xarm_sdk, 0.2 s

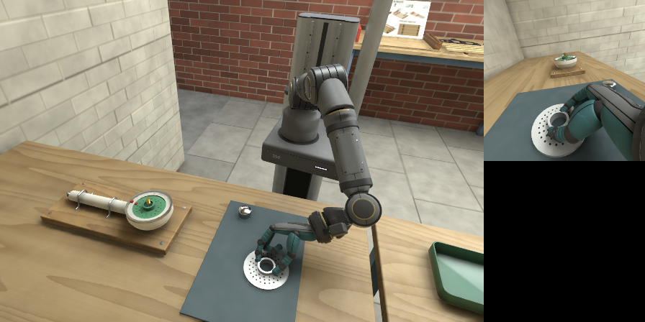R 633 74 18, 75 -24 -61, -30 -95 0, 19, tips 13 16 104, 13 58 105, 5 37 60. Base. Camera 972 146 518, -75 -30 -59, -39 92 3
arm.set_servo_cartesian([633.1, 73.8, 18.4, 179.8, -52.3, -17.5])
arm.set_gripper_position(201)
arm.move_thumb(13.3, 15.7, 104.4)
arm.move_index(12.6, 58.1, 105.1)
arm.move_middle(5.4, 36.6, 59.7)
base.move(0.0, 0.0, 0.0)

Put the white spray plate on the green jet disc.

arm.set_servo_cartesian([632.9, 74.3, 33.6, 179.9, -52.2, -17.5])
arm.set_gripper_position(45)
arm.move_thumb(13.3, 29.9, 101.7)
arm.move_index(14.1, 44.4, 101.7)
arm.move_middle(5.4, 36.6, 57.7)
base.move(0.0, 0.1, 0.0)
